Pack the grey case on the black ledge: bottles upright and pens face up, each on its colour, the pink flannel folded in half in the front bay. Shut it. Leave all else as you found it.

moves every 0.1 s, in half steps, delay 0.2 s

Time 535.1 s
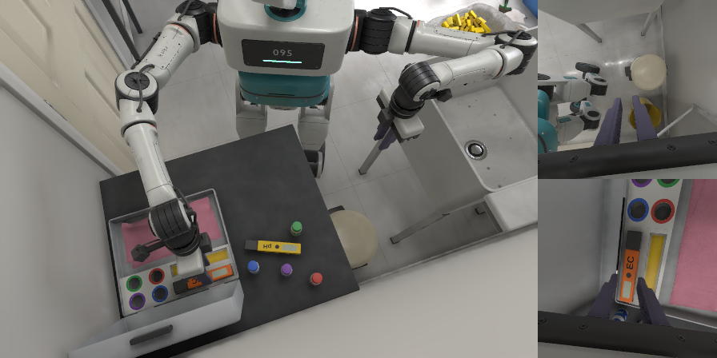C569 R462711273506597476477525594036e429651359 L573710357500600500531500405020e638660389

R590496544512524502500
R593496543510522502500
R593500543511522500500
R587510541511522500500
R576522537510518502500
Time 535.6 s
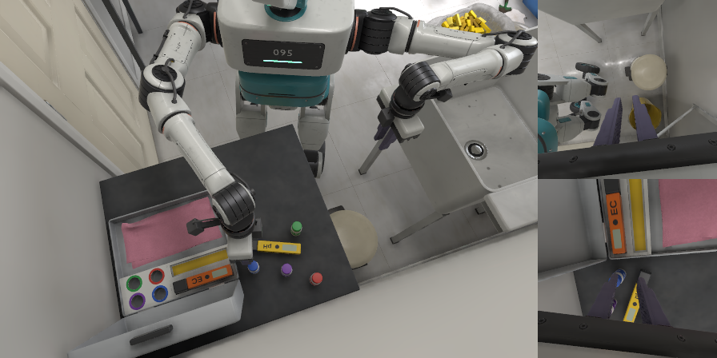C569 R487710285500599485499515599036e445647357 L573710357500600500531500405020e638660389

R545518521506510500500
hold
R500500500
R500500500500500500500
hold
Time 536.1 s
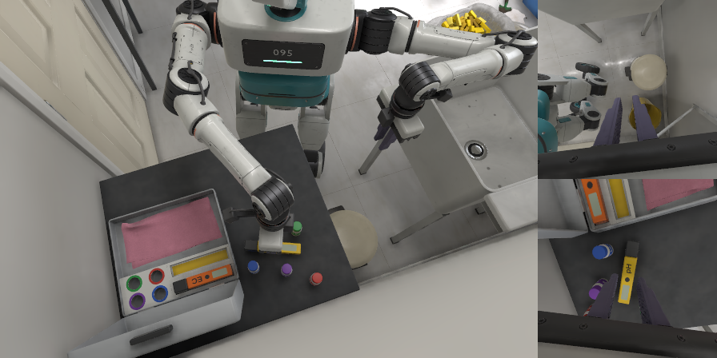C569 R498713290499599490508510599036e454648357 L573710357500600500531500405020e638660389

R500506500500500500508
R499528497
R498550495
R500560494498502499500
R500558496
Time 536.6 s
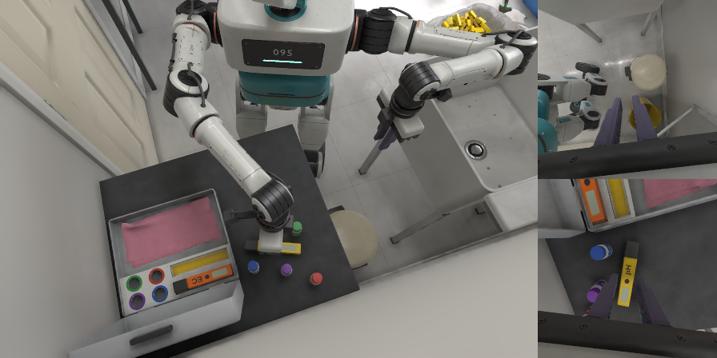C569 R498719290499599490508510599037e453651356 L573710357500600500531500405020e638660389

R499534497
hold
hold
R500500500
hold
hold
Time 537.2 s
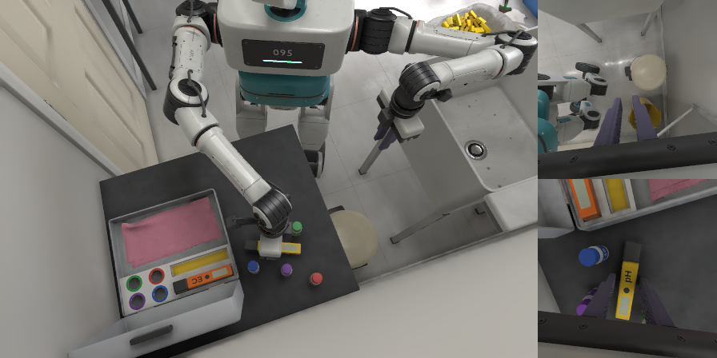C569 R498727289499599489509511599044e452654355 L573710357500600500531500405020e638660389

hold
R500500500500500500477
hold
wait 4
R496478500
R490442505500500500490
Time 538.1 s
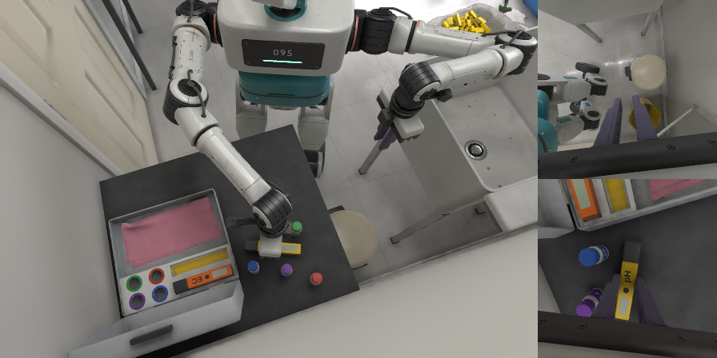C569 R498727289499599489509511599028e452654355 L573710357500600500531500405020e638660389

R469426508500494500500
R442440508502486501500
R421462505503482499500
R412480501501480498500
R408488500500478500500
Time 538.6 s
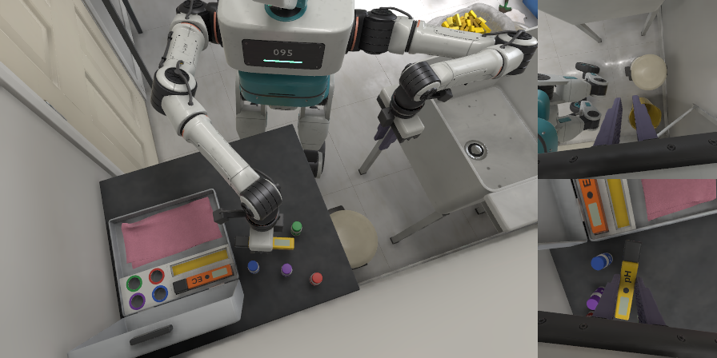C569 R489713290500599489502511599028e441646358 L573710357500600500531500405020e638660389

R408492500502478501500
R408492500502480501500
R406492499499480502500
R408498500499480502500
R415508500500482500500
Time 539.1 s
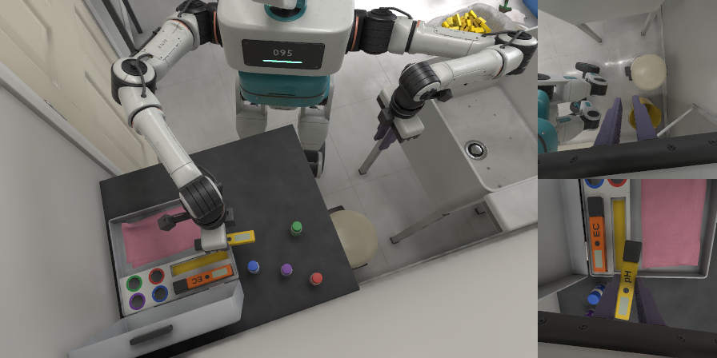C569 R463710290502599490482511598028e421646363 L573710357500600500531500405020e638660389

R438514500500486500500e465504515
R472508500
hold
R500498500
hold
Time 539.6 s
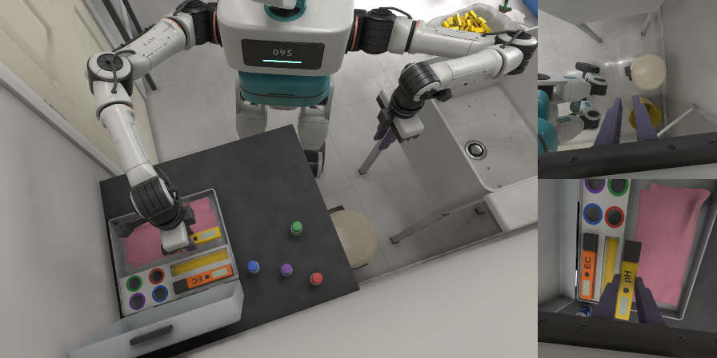C569 R447712291504599490470511595028e413647366 L573710357500600500531500405020e638660389

R503504486
R513512460
R520522448
R516526451500500500500
R511526466
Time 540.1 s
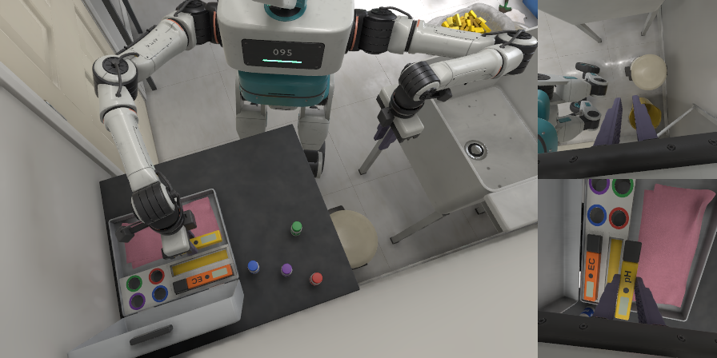C569 R449713285503599490470510595028e422650361 L573710357500600500531500405020e638660389

R504524484
R500522496
R500520500
R502516501
R500508500
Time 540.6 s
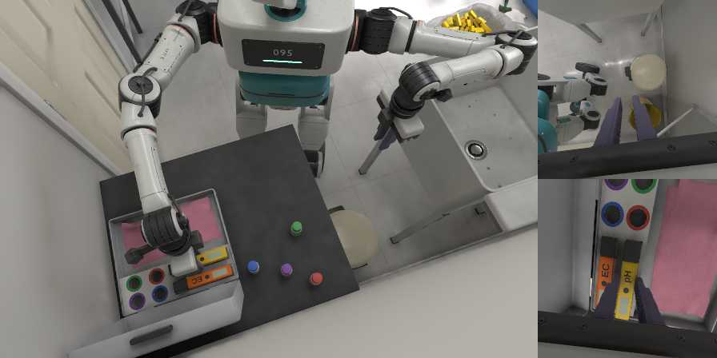C569 R450720279503599490470511595028e427655358 L573710357500600500531500405020e638660389

hold
hold
hold
R500500500500500500510
R500500500500500500508
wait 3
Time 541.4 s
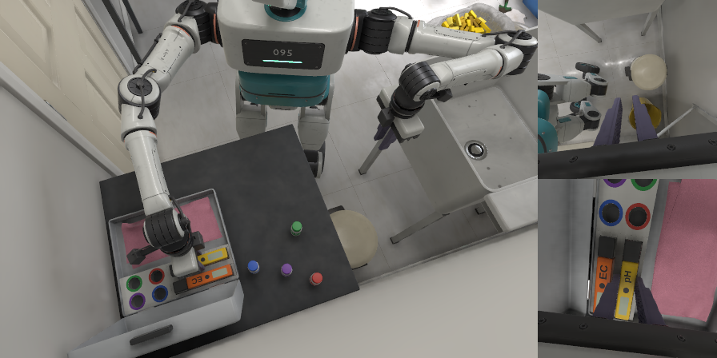C569 R450722279503599490470511595028e426655358 L573710357500600500531500405020e638660389

hold
R511480500499496502500
R527444502496492505500
R551432502491478512500
R572450501487460519500
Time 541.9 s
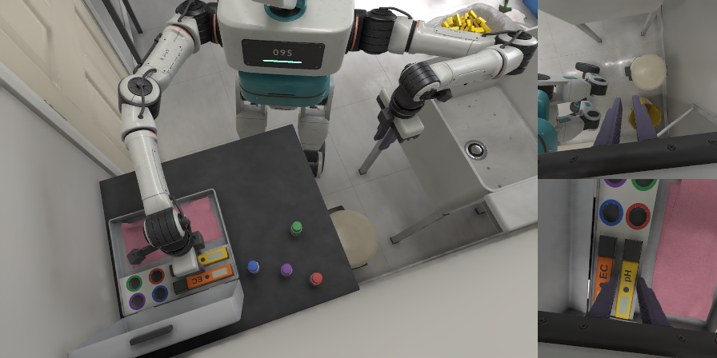C569 R452719279503599489468511594036e428653358 L573710357500600500531500405020e638660389

R591472497483450523500
R598480496480450525500
R599482496480450525500
R601482497480450525500
R601482497480450525500
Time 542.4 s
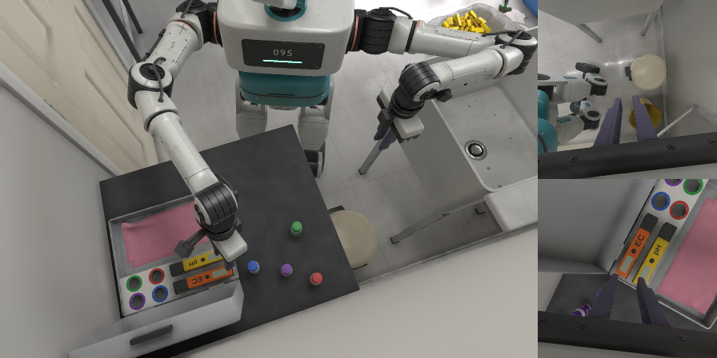C569 R475708279491596473432513572036e440644359 L573710357500600500531500405020e638660389

R602482495481450523500
R598490496483454522500
R589504497484458520500
R563512498488470515500
R528508500494486504500
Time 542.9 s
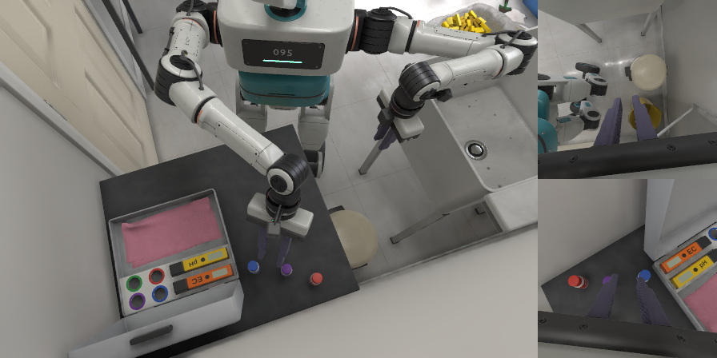C569 R502704278487586452405503531036e456642359 L573710357500600500531500405020e638660389

hold
hold
hold
R497524490500500500508
R494548481
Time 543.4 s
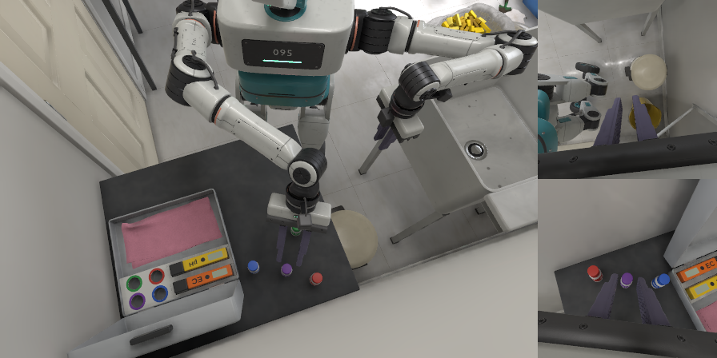C569 R508705277489584447402500521036e457642360 L573710357500600500531500405020e638660389

R495558479
R496552482
R498532489e510512497
Re506502500
R500498500500500500500
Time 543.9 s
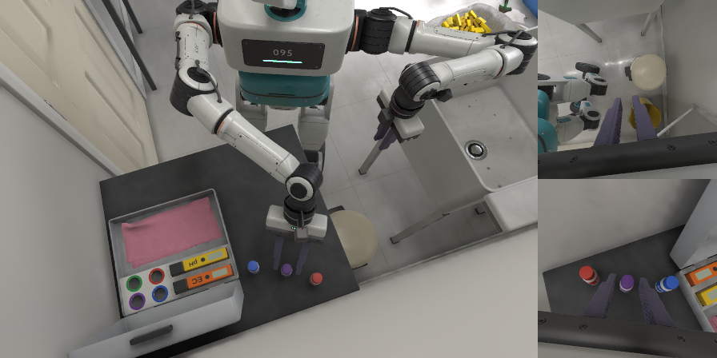C569 R507717273488584447402500521044e459649357 L573710357500600500531500405020e638660389

hold
hold
hold
R500500500500500500475
hold
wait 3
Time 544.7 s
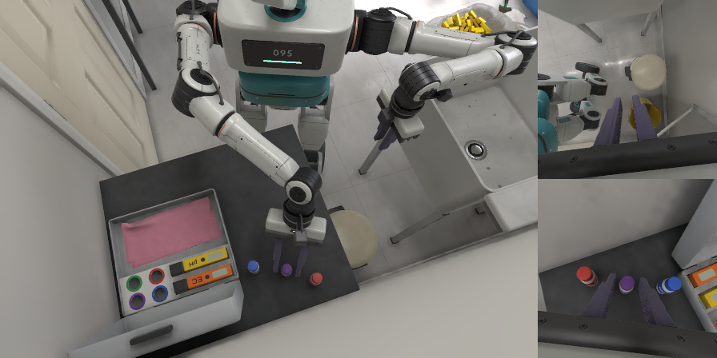C569 R507718273488584447402500521044e459649357 L573710357500600500531500405020e638661389

hold
R500492500
R500454500500500500493
R498410499500500500504
R483396500500502500500
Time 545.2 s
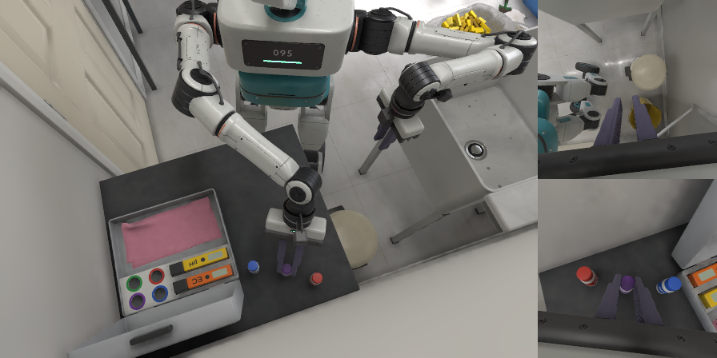C569 R507716273488584447402500521024e459648358 L573710357500600500531500405020e638661389

R461408501
R430442498500504500500
R403476498502508501500
R390498498502508501500
R390504498500508500500
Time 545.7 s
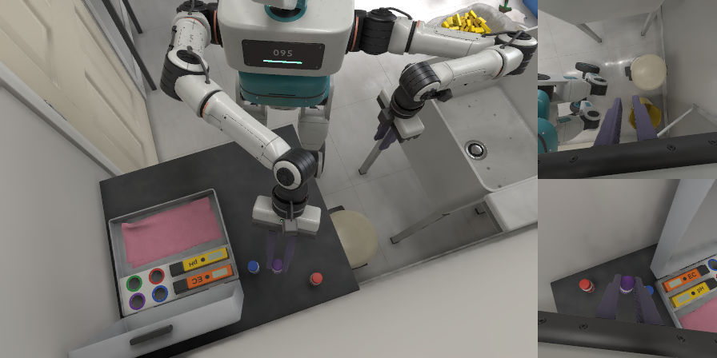C569 R495694273487584447403500524024e448638361 L573710357500600500531500405020e638661389

R390506498500508500500
R390506498500508500500e427492518
R390506498500508500500
R389504499502506501500
R390506498502506501500
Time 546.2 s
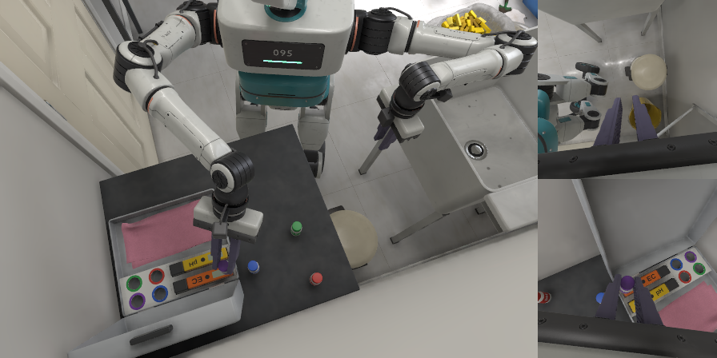C569 R468695272484584448405500530024e430636364 L573710357500600500531500405020e638660389

R388506497499508502500
R390506498499508502500
R391504496500508500500
R391506489500510500500
R394506480499512502500
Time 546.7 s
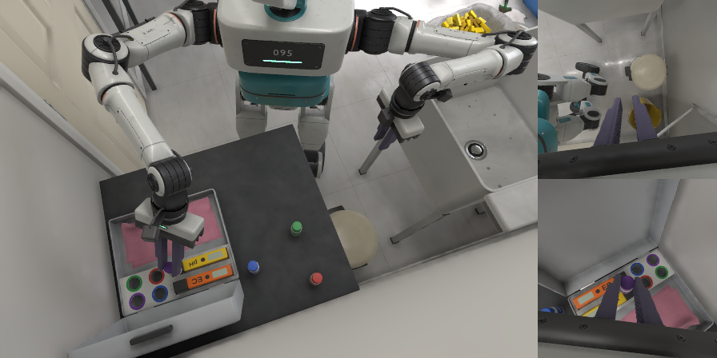C569 R434697271480584450407500537024e410640372 L573710357500600500531500405020e638660389

R415504458499510502500
R445510435500508500500
R481536431499506502500
R509558441
R513542466497502501500
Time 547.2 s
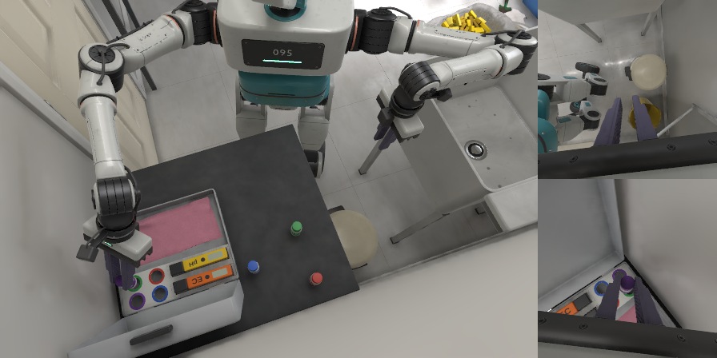C569 R411699261476585452411500545024e414648365 L573710357500600500531500405020e638660389

hold
R503500499
hold
R503502499
R503510499
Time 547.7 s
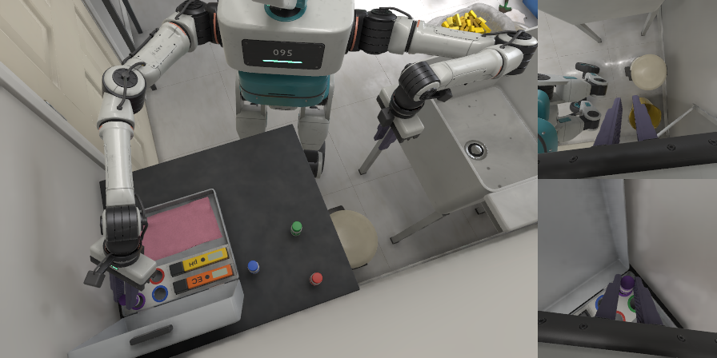C569 R413707255475584452411500546024e419653361 L573710357500600500531500405020e638660389

R501522498
R501528498
R500530500
R500532500
R500528500
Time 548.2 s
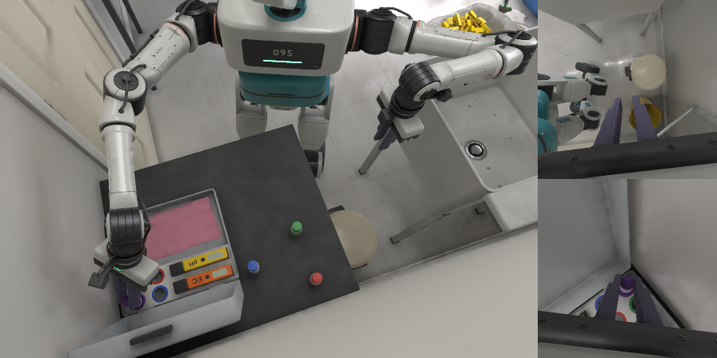C569 R413712254475584452411500546024e418655361 L573710357500600500531500405020e638660389

R500516500
hold
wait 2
R500502500500500500519
hold
hold
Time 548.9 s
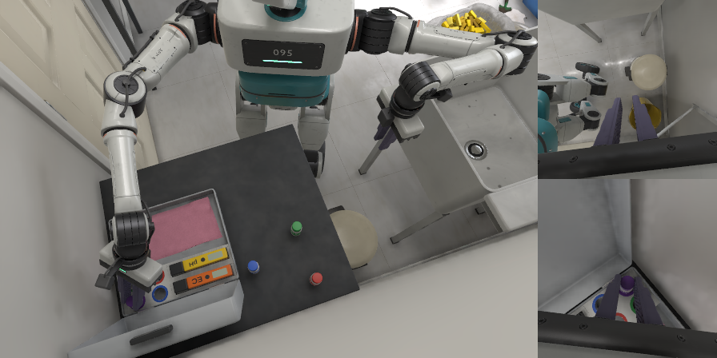C569 R413716254475584452411500546024e418656361 L573710357500600500531500405020e638660389

hold
R504494501500498500500
R520464510500494500500e497470507
R538434518500488500500
R565440526500470500500
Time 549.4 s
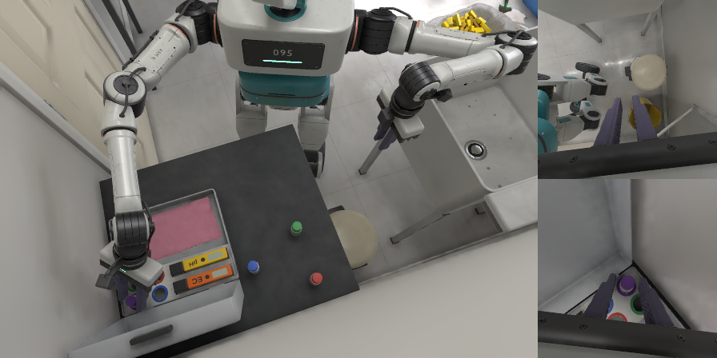C569 R414715255475584452411500545043e417654362 L573710357500600500531500405020e638660389

R587468530502450501500
R600486531503442499500
R606492531501442498500
R607494533501442498500
R607494533501442498500
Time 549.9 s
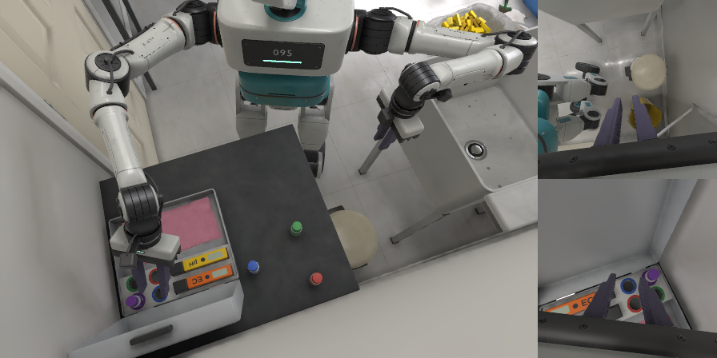C569 R436704262495584446400499508043e409647368 L573710357500600500531500405020e638660389

R605494535501442498500
R605494535500444500500
R604496536500444500500
R603498538501444498500e518510485
R592510534501448498500
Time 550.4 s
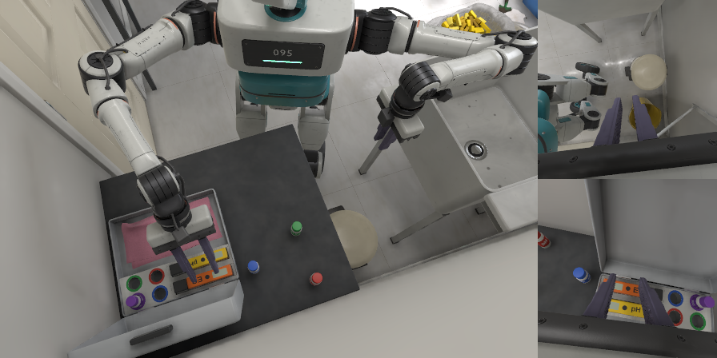C569 R465702271524584451411499455043e409650367 L573710357500600500531500405020e638660389

R577520529500458500500
R545516517500476500500
R513506505501492498500
hold
hold
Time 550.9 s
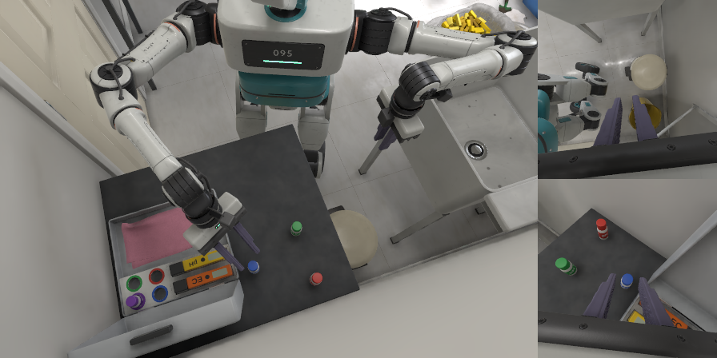C569 R484705279540584463433500426043e413653364 L573710357500600500531500405020e638661389

R505524493
R509548486
R510560485
R510554485
R505532491499502502500
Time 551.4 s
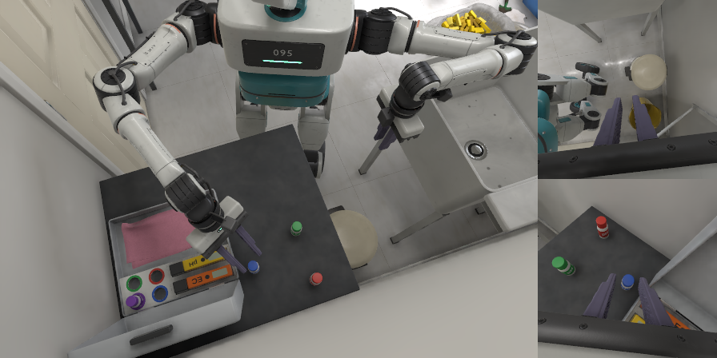C569 R485710277541584464433500426043e414656363 L573710357500600500531500405020e638661389

hold
hold
R500500500
R500500500500500500477
R500500500
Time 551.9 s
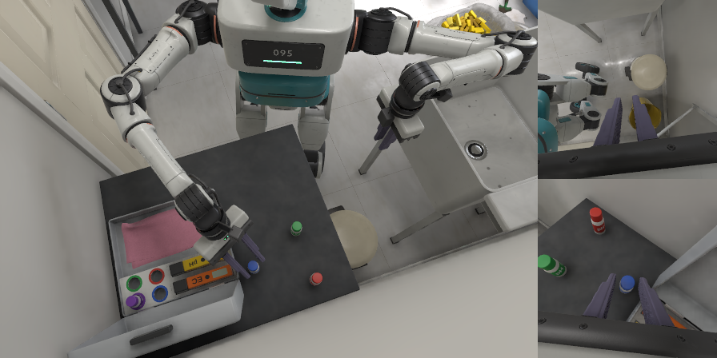C569 R487718275540584463432500426043e416659361 L573710357500600500531500405020e638661389

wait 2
R500500500500500500492
hold
R498494499
R491460501500500500504
R478426501500502500500
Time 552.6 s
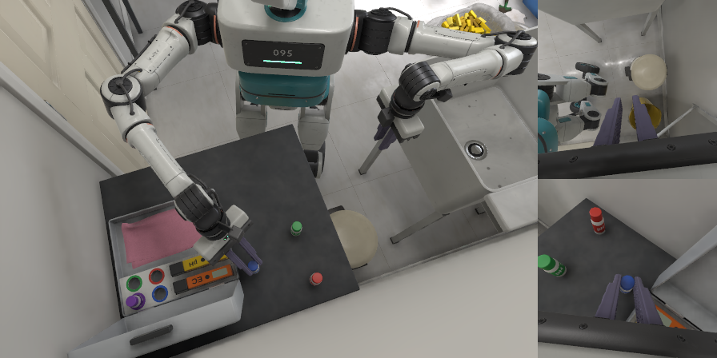C569 R487718275540584463432500426023e416659361 L573710357500600500531500405020e638661389

R449430498500518500500
R422452497500534500500
R405472497500538500500
R400486499500538500500e454476536
R398492498500538500500e459480536
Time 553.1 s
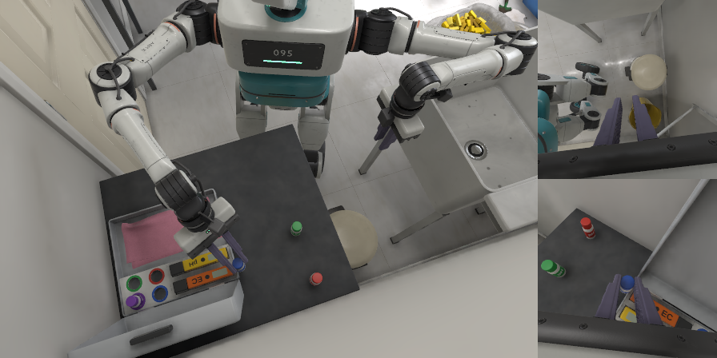C569 R473703275533584457421500439024e408651368 L573710357500600500531500405020e638661389

R398490498502538501500e464486534
R398490498502540501500e470490529
R397490496500544500500e478486526
R400490488500548500500
R406490478500550500500
